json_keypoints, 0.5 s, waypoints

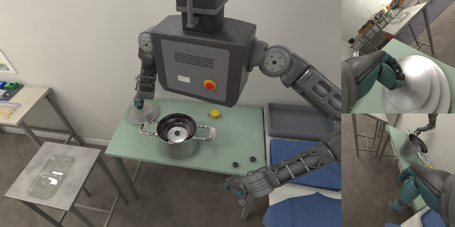R -241 -246 213, -7 -15 -99, 46 87 -17, 79, tips 15 0 124, 21 93 125, 4 94 126, -12 94 122. L 185 571 74, 0 0 -100, 100 0 0, 23, tips 15 -27 124, 25 -65 126, 6 -65 125, -10 -43 56. Base. Camera -692 -292 1171, 58 40 -71, 47 -87 -11
{"right": {"points": [-232.6, -227.9, 331.7, -264.3, -289.2, 221.7, -218.6, -203.0, 205.1], "thumb": [15.0, -0.2, 124.3], "index": [20.6, 93.3, 125.5], "middle": [4.4, 94.1, 125.6], "ring": [-12.5, 94.3, 122.0]}, "left": {"points": [184.3, 571.0, 193.5, 206.5, 571.1, 73.6, 163.3, 571.3, 73.4], "thumb": [14.9, -26.7, 124.2], "index": [24.7, -65.1, 125.8], "middle": [5.8, -64.6, 125.1], "ring": [-9.9, -43.0, 55.7]}, "base": [0.0, 0.0, 0.000]}

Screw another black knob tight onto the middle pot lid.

{"right": {"points": [-232.6, -227.9, 331.7, -264.2, -289.0, 221.7, -218.7, -203.2, 205.1], "index": [20.6, 93.1, 125.4], "middle": [4.3, 94.2, 125.6], "ring": [-12.4, 94.5, 122.0]}, "left": {"points": [184.0, 569.4, 181.7, 198.7, 569.5, 61.8, 170.4, 569.7, 61.7], "thumb": [17.9, -52.1, 115.4], "index": [21.2, -48.6, 120.3], "middle": [5.5, -54.0, 120.6], "ring": [-9.9, -43.0, 55.6]}}
